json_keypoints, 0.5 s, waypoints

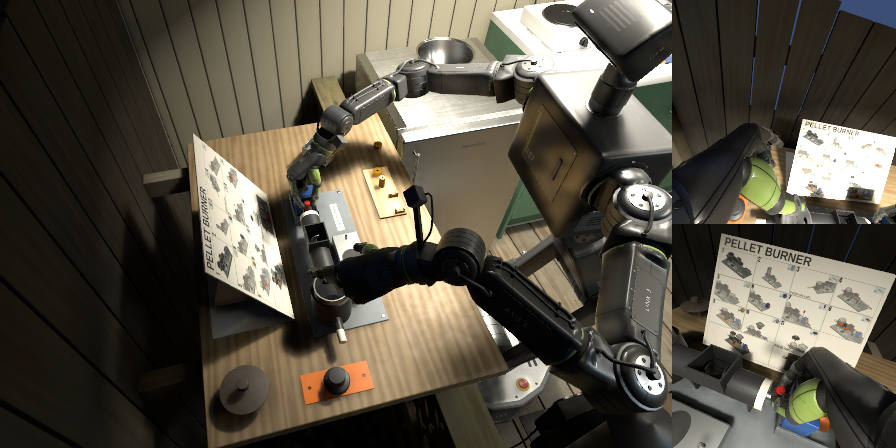R 621 -125 105, -4 43 -90, 99 11 1, 4, tips 16 33 124, 16 60 126, 6 45 63, -10 43 56, -22 42 51. L 590 226 336, 31 -70 -65, -91 -42 2, 53, tips 15 -2 125, 15 -95 126, 6 -44 74, -10 -40 66, -22 -39 60. Base. Camera 651 668 970, -8 -63 -77, -99 14 0
{"right": {"points": [625.9, -176.3, 212.8, 609.4, -126.0, 104.4, 633.4, -123.4, 104.6], "thumb": [16.0, 33.2, 124.4], "index": [16.1, 59.9, 125.5], "middle": [6.5, 44.7, 63.1], "ring": [-9.9, 43.0, 55.8], "little": [-22.0, 41.9, 50.7]}, "left": {"points": [553.0, 309.5, 413.8, 557.0, 210.8, 336.5, 623.1, 241.2, 335.4], "thumb": [15.1, -1.8, 125.0], "index": [15.0, -95.4, 125.7], "middle": [6.1, -43.8, 74.2], "ring": [-10.0, -40.2, 66.0], "little": [-21.5, -38.9, 59.5]}, "base": [0.0, 0.0, 0.000]}

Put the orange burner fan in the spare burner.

{"right": {"points": [626.1, -176.2, 222.8, 602.4, -126.8, 114.4, 640.4, -122.6, 114.7], "thumb": [15.0, 23.3, 124.4], "index": [15.1, 69.7, 125.4], "middle": [6.5, 43.6, 69.8], "ring": [-9.9, 40.7, 61.8], "little": [-21.5, 39.8, 54.3]}, "left": {"points": [523.0, 269.9, 395.8, 571.7, 193.1, 312.4, 605.6, 239.1, 309.5], "thumb": [15.1, -11.5, 124.9], "index": [15.1, -81.8, 125.7], "middle": [6.3, -43.7, 74.6], "ring": [-10.1, -40.3, 65.3], "little": [-21.6, -39.2, 59.0]}, "base": [0.4, -0.1, 0.000]}
